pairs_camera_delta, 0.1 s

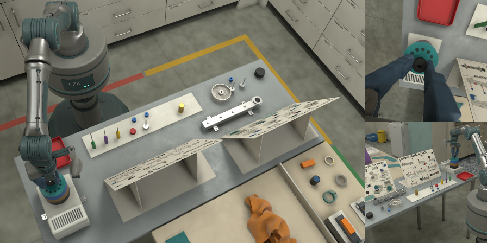R -447 203 1298, -8 51 86, 91 -31 27, 28. Base. Camera 1444, 9 -50 -86

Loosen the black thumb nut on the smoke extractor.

position x=-5 y=-8 z=+1 rotation rx=+3.1 ry=-15.2 rz=-25.7 grip=-28 | base forward=+0 left=+0 turn_left=+0.0
